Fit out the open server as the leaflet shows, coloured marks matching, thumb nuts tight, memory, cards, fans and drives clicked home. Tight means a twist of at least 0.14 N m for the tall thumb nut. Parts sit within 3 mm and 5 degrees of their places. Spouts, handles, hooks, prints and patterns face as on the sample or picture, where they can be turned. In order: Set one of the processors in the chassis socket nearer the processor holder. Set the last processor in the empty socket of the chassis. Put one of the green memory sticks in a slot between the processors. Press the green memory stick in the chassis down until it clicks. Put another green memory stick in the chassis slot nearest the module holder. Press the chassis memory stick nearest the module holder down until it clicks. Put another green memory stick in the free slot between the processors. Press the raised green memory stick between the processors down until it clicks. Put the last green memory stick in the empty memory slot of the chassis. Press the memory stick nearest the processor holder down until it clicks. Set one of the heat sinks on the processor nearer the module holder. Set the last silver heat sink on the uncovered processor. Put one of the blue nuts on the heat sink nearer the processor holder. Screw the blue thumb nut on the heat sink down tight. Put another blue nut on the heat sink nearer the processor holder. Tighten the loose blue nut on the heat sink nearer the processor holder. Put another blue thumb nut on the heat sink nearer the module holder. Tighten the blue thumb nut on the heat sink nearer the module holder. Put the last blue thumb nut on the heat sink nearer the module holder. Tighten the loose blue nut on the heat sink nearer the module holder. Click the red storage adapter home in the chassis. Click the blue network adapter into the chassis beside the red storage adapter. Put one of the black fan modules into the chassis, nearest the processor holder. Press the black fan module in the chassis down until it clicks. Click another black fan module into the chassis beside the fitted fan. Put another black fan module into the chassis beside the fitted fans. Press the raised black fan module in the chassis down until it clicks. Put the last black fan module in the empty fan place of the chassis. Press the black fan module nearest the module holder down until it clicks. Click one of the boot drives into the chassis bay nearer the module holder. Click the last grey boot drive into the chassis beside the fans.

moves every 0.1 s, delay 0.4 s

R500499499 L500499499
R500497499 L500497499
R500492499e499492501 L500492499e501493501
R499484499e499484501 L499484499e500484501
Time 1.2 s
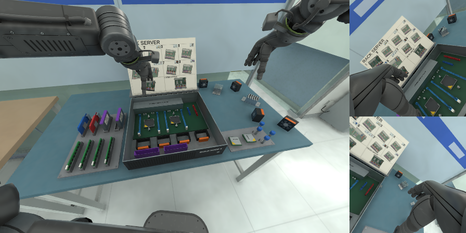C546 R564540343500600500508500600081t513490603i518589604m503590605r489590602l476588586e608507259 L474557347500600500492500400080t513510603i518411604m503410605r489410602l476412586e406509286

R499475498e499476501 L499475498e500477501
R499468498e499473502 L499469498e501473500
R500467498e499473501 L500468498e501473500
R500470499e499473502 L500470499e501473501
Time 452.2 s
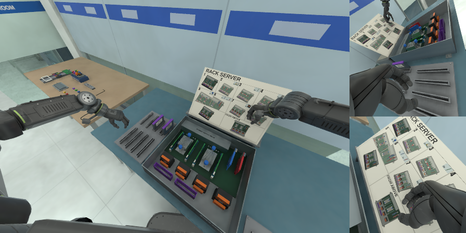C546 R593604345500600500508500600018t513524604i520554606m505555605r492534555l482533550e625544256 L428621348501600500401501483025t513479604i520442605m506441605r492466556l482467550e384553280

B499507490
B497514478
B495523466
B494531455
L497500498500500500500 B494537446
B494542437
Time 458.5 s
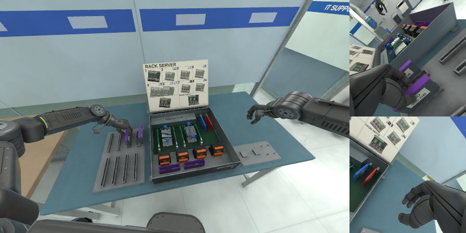C546 R593604345500600500508500600018t513524604i520554606m505555605r492534555l482533550e625544255 L429640350500600501401500483008t513472604i520451605m505451605r492467552l482467547e389561286

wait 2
Lr500504505
hold
Lr500503505
Lr500502504
hold
Lr500501501
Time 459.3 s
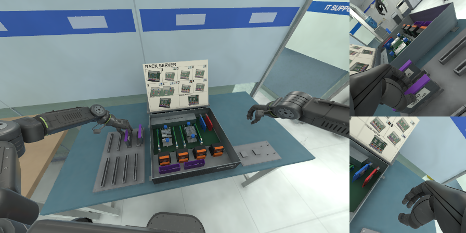C546 R593604345500600500508500600018t513524604i520554606m505555605r492534555l482533550e625544255 L429640350500600501401500483008t513472604i521451605m505451605r492468550l482466544e389561286

hold
hold
hold
L500486499
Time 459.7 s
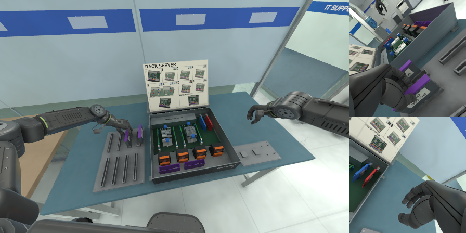C546 R593604345500600500508500600018t513524604i520554606m505555605r492534555l482533550e625544255 L429640350500600501401500483008t513472604i521451605m505451605r492472556l482466544e389561286

L501470498500501500500
L507451494500505500500
L517441486500512500500e492476492
L531443476500522499500e497477499
L544453467499531500500
L553468461499538500500
L559479457499541500500
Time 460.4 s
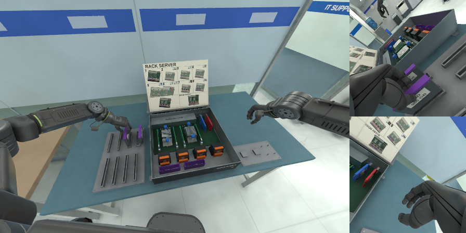C546 R593604345500600500508500600018t513524604i520554606m505555605r492534555l482533550e625544255 L430633349500600501401500484008t513472604i521451605m505451605r492472556l482466544e387558284

L561489455499543499500e523496527
L561494454499544499500e529495531
L561498454499544500500e537496536
L562501454500544500500e542500537
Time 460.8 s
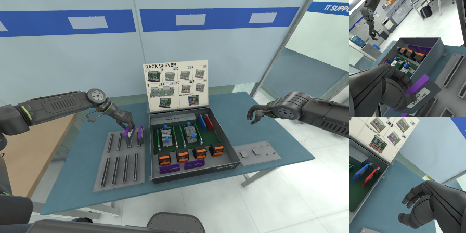C546 R593604345500600500508500600018t513524604i520554606m505555605r492534555l482533550e625544256 L443616340500600501401500515008t513472604i521451605m505451605r492472556l482466544e387551284

L562504454500544500500e551502539
L561509454499543499500e558499538
L555518458499539499500e563500535
L548527463499534499500e561508529
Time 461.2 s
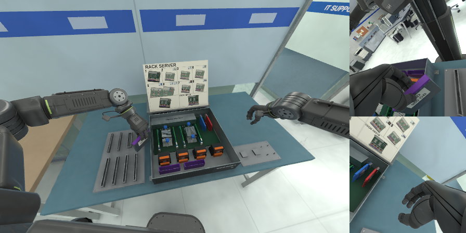C546 R593604345500600500508500600018t513524604i520554606m505555605r492534555l482533550e625544256 L463614326500600500421500562008t513472604i521451605m505451605r492472556l482466544e395550293

L533532474500524499500e547514519
L518531484500514499500
L506521493
hold
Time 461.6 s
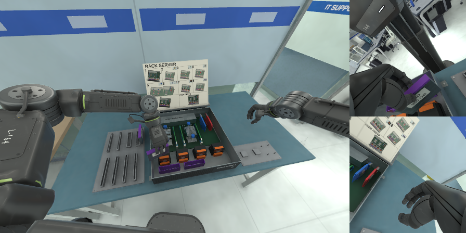C546 R593603345500600500508500600018t513524604i520554606m505555605r492534555l482533550e625544255 L484616311500600500461500592008t513472604i521451605m505451605r492472556l482466544e414548306

hold
hold
hold
L499500499
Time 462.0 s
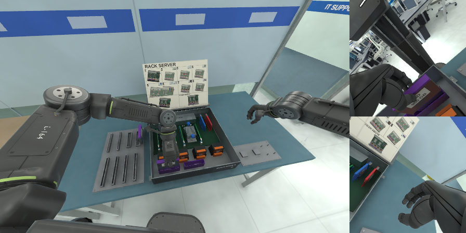C546 R593604345500600500508500600018t513524604i520554606m505555605r492534555l482533550e625544255 L493627304500600500482500598008t513472604i521451605m505451605r492472556l482466544e426554311

L500501500500500501500
L501503501500501501500
L502504501499501501500
L501505500
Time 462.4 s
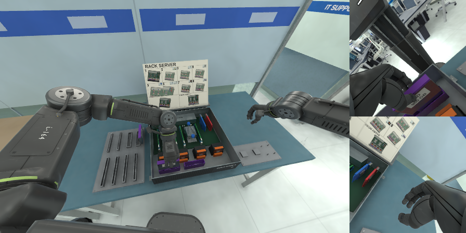C546 R593604345500600500508500600018t513524604i520554606m505555605r492534555l482533550e625544255 L493627304501600500482500598008t513472604i521451605m505451605r492472556l482466544e426554311

L500505499
L499505499
L498504499
hold
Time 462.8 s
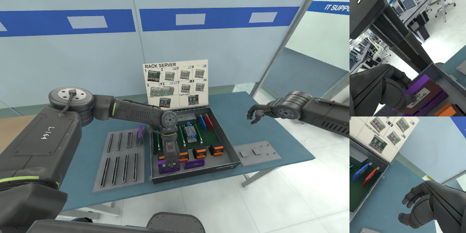C546 R593604345500600500508500600018t513524604i520554606m505555605r492534555l482533550e625544255 L494629304500600500483500599008t513472604i521451605m505451605r492472556l482466544e428555312

L499500499
hold
hold
L499501499
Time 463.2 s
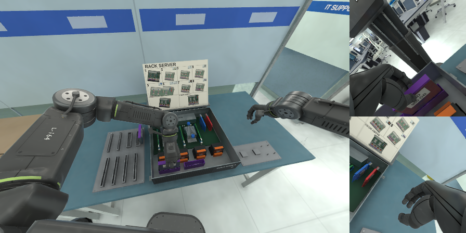C546 R593604345500600500508500600018t513524604i520554606m505555605r492534555l482533550e625544255 L494630304499600499483501599008t513472604i521451605m505451605r492472556l482466544e428556312

L499503499501500500500
L499506499
L499507499
L499509499
L499511499
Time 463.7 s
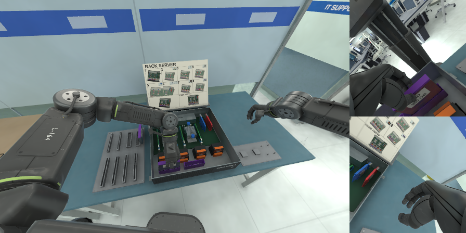C546 R593604345500600500508500600018t513524604i520554606m505555605r492534555l482533550e625544255 L494631304499600499483501599008t513472604i521451605m505451605r492472556l482466544e428557312

L499512499
L499513499e504507500
L499513499e504507500
L499512499e504507500
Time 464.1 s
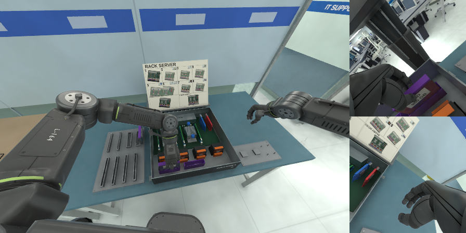C546 R593604345500600500508500600018t513524604i520554606m505555605r492534555l482533550e625544255 L494634304499600500483500599008t513472604i521451605m505451605r492472556l482466544e429558312

L499511499e503506500
L499510499e503506500
L499509499e503505500
L499509499e504507500
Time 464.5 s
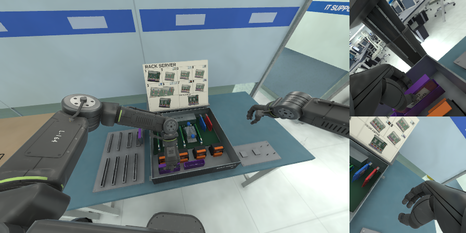C546 R593604345500600500508500600018t513524604i520554606m505555605r492534555l482533550e625544255 L494639304499600499483500599008t513472604i521451605m505451605r492472556l482466544e430561312

L499510499e504507500
L499511500e504507500
hold
hold
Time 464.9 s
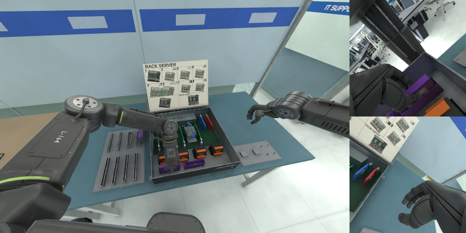C546 R593604345500600500508500600018t513524604i520554606m505555605r492534555l482533550e625544256 L494641305499600500483500599008t514472603i521451605m505451604r492472556l482466544e431562312

hold
L499504500t502476489i497511495m499512494
L499500500t500499500i500500501m500501500
L499499500t500501500i500499500m500499500
L499499499t500501500i500499500m500499500
Lt500501499i500499499m500499499
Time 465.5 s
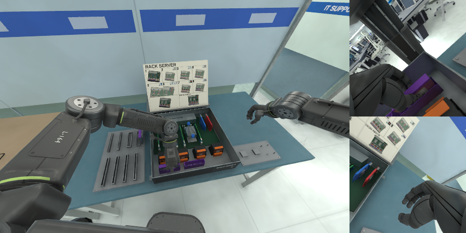C546 R593604345500600500508500600018t513524604i520554606m505555605r492534555l482533550e625544257 L494642305499600500483500599008t514472603i521452604m505452604r492472556l482466544e431563313

Lt500502500i500498500m500498500
Lt500506500i500494500m500494500r500499500l500500502
Lt499505501m500494501r500498502l500501503
Lt499503501r500496500
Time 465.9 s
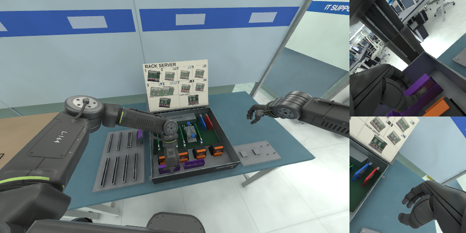C546 R593604345500600500508500600018t513524604i520554606m505555605r492534555l482533550e625544256 L494641304499600500483500599013t514474604i521449605m505449604r492472556l482466544e431562312

Lt499500501r500495499l500501504
L498500500l500500503
Lt500499500i499500500
Ll500500501
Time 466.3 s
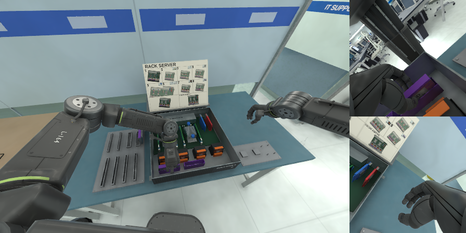C546 R593604345500600500508500600018t513524604i520554606m505555605r492534555l482533550e625544255 L494641304499600500483500599022t513479604i521444605m505444604r492471557l482467545e430562312

L499499499l500500501
hold
hold
L499486500t500501500i500499500m500499500
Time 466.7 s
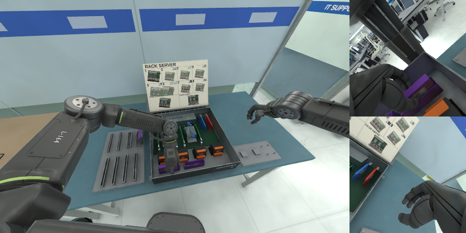C546 R593604345500600500508500600018t513524604i520554606m505555605r492534555l482533550e625544255 L493641304499600500483500599024t513479605i520443605m505443605r492467556l482467549e430562312

L496472502500497500500
L486461514500487500500e475476495
L474460527500475500500e461475489
L463468539500465500500e452480483
L457478545500460499500e451488479
L455488547500458499500e456495478
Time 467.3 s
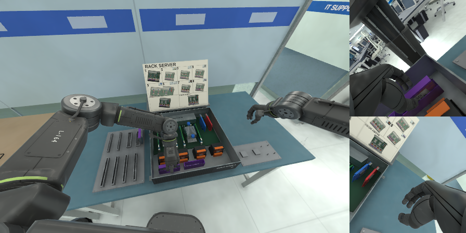C546 R593604345500600500508500600018t513524604i520554606m505555605r492534555l482533550e625544255 L493637305499600500482500598025t513480605i520442605m505442605r492466556l482467550e429560312

L455494548501457500500e461497478
L455498548501457500500e467499479
L455499548501457500500
L455501548500457500500
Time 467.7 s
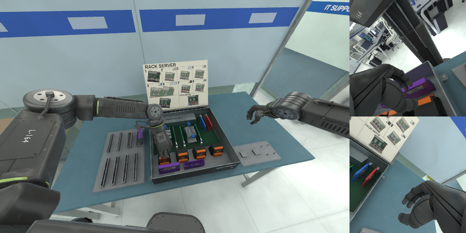C546 R593604345500600500508500600018t513524604i520554606m505555605r492534555l482533550e625544256 L483626316500600500449500586025t513480605i520442605m505442605r492466556l482467550e414553307

L455503548500457500500
L457507547501459500500
L461511543501462501500e493505494
L469517533501470501500e498506498
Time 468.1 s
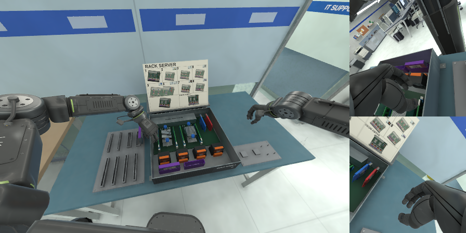C546 R593604345500600500508500600018t513524604i520554606m505555605r492534555l482533550e625544255 L468624333500600500414500550025t513480605i520442605m505442605r492466556l482467550e401552299

L479520523501478501500
L489516512
L496508504501495500500
hold
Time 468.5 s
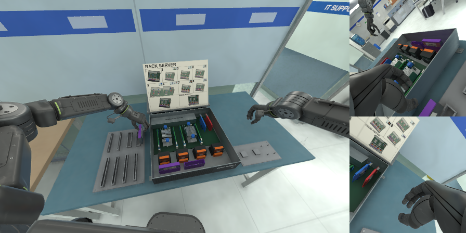C546 R593604345500600500508500600018t513524604i520554606m505555605r492534555l482533550e625544255 L453626350501600500400501503025t513480605i520442605m505442605r492466556l482467550e396554294

L500500499
hold
hold
L501506498
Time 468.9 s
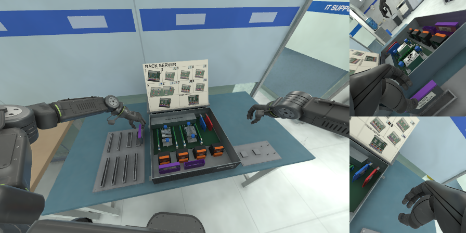C546 R593604345500600500508500600018t513524604i520554606m505555605r492534555l482533550e625544255 L447632356500600500401500484025t513480605i520442605m505442605r492466556l482467550e396556294

L501512497
L500518497500499501500
L500519498
L500517499
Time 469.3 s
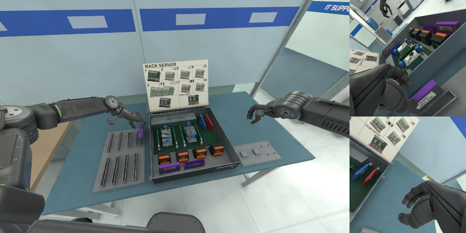C546 R593604345500600500508500600018t513524604i520554606m505555605r492534555l482533550e625544255 L447632356500600500401500483025t513480605i520442605m505442605r492466556l482467550e396556294

L500514499500500500500
hold
hold
L500500499
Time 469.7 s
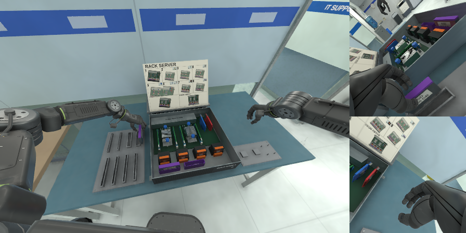C546 R593604345500600500508500600018t513524604i520554606m505555605r492534555l482533550e625544255 L448638355499600500402499483025t513480605i520442605m505442605r492466556l482467550e397559294

hold
hold
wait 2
L501499499
hold
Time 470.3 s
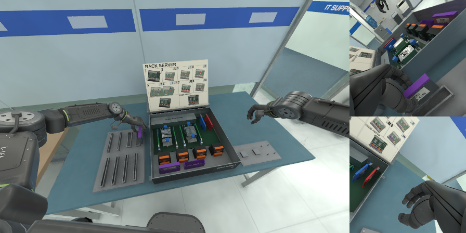C546 R593604345500600500508500600018t513524604i520554606m505555605r492534555l482533550e625544255 L447641355500600500402500483025t513480605i520442605m505442605r492466556l482467550e398561295

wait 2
L499500499t500497500i500501500m500502500
L498500498500500499500t500494500i500503500m500505500
hold
Lt500495500i500503500m500505500
Lt500496500i500503500m500505500
Lt500495500i500503500m500505500
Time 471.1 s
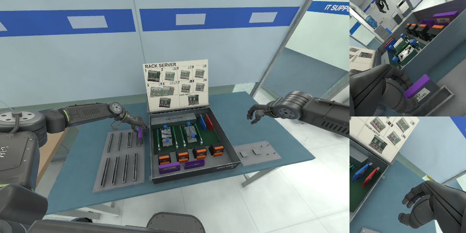C546 R593604345500600500508500600018t513524604i520554606m505555605r492534555l482533550e625544255 L448641356500600500402500483025t513479605i520442605m505442605r492466556l482467550e398561295

Lt500500499i500503501m500499500
Lt500501499i500503500m500499499
Li500505500
Lt502481494i499508497m499510496r499500499l500500499
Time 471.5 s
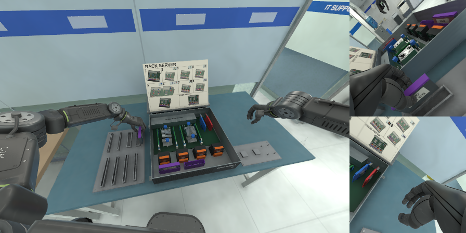C546 R593604345500600500508500600018t513524604i520554606m505555605r492534555l482533550e625544255 L447641355500600500402500483014t513473605i520446605m505448605r492466556l482467550e398561295

Lt505463482i497515493m499518492r500500497l500500498
Lt507455469i496522488m499522487l501500498
Lt507457470m498523487r500500497l501500498
Lr500505502
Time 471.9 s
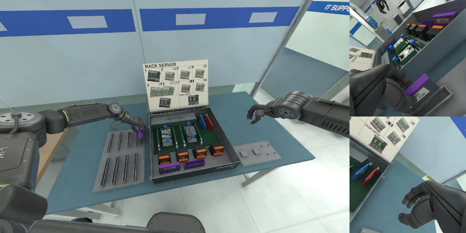C546 R593604345500600500508500600018t513524604i520554606m505555605r492534555l482533550e625544255 L447641355500600500402500483014t513475604i520449606m505447605r492466556l482467550e397561295

Li496523488m498523486
Lr500504503
hold
Lr500501501
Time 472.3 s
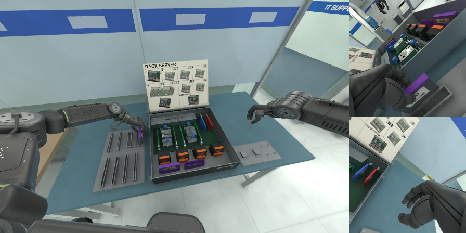C546 R593604345500600500508500600018t513524604i520554606m505555605r492534555l482533550e625544255 L447641355500600500402500483008t513470604i520449605m505449605r492467553l483467548e398561295

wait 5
L500485499e500490502
L501470499500501500500
L506450495500504500500
L514440490500509500500
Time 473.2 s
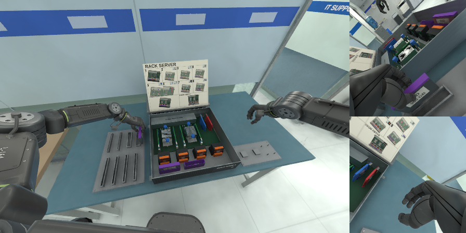C546 R593604345500600500508500600018t513524604i520554606m505555605r492534555l482533550e625544255 L447641355500600500402500483008t513470604i520449605m506449605r492472557l483467547e397561295

L529439481500517500500e500471500
L542447474500524500500e509475508
L554461467500531500500e518481515
L561473463500536500500e527489522
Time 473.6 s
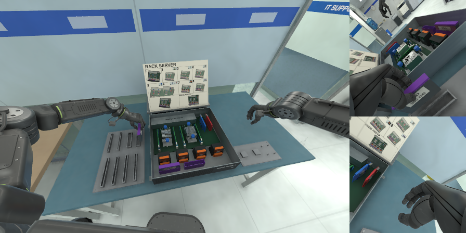C546 R593604345500600500508500600018t513524604i520554606m505555605r492534555l482533550e625544255 L449631355500600500401500485008t513470604i520449605m506449605r492472557l483467547e396557294

L565485460500538500500e534494526
L567492459500539500500e543499530
L567497458499539500500e549500530
L567498459499539500500e557502530
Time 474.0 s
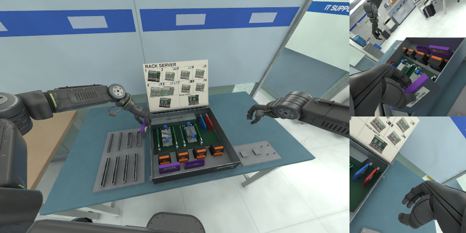C546 R593604345500600500508500600018t513524604i520554606m505555605r492534555l482533550e625544256 L463614346500600501401500513008t513470604i520449605m506449605r492472557l483467547e397548295

L567500459499539500500e561505527
L566502459500539500500e567508524
L566507459500539499500e574511520
L563513460500537499500e577513514
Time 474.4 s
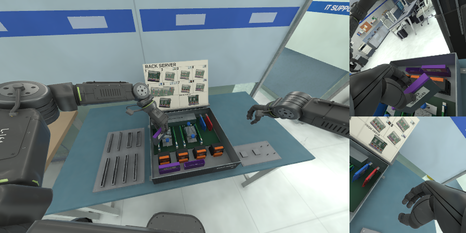C546 R593604345500600500508500600018t513524604i520554606m505555605r492534555l482533550e625544255 L486611333500600500417499556008t513470604i520449605m506449605r492472557l483467547e410546304

L557524464500533499500
L547533470500528499500
L530536480500519499500
L515533488
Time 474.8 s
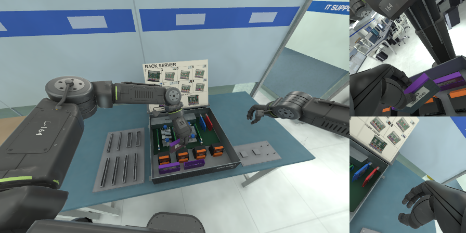C546 R593604345500600500508500600018t513524604i520554606m505555605r492534555l482533550e625544255 L509613319499600500452500588008t513470604i520449605m506449605r492472557l483467547e432548312

L504522495501504500500
hold
L499502499
hold
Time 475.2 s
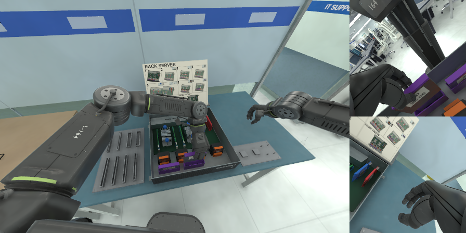C546 R593604345500600500508500600018t513524604i520554606m505555605r492534555l482533550e624544255 L524624310500600500481500598008t513470604i520449605m506449605r492472557l483467547e454556314

hold
L499500500499499499500
L500501502498499498500
L500503503497498497500e503505500
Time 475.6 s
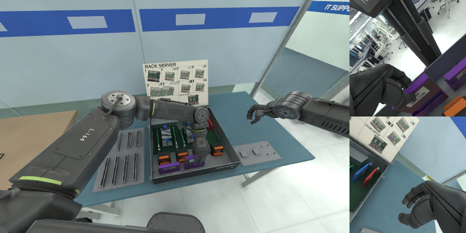C546 R593604345500600500508500600018t513524604i520554606m505555605r492534555l482533550e625544255 L525628310500600500483500599008t513470604i520449605m506449605r492472557l483467547e457559313

L500504502
L500505500
L500505500
L499505499
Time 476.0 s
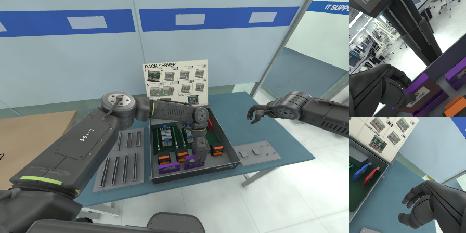C546 R593604345500600500508500600018t513524604i520554606m505555605r492534555l482533550e625544255 L525628310501600499482501598008t513470604i520449605m506449605r492472557l483467547e457560313

hold
hold
L499500499
hold
